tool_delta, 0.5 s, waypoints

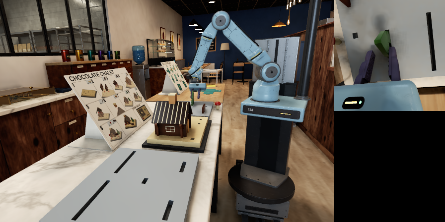R 147 247 1200, -19 76 -63, -96 0 28, 30. Base. Camera 1132, -1 27 96, 100 5 0

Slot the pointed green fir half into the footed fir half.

R500500500500500500474 B500500500
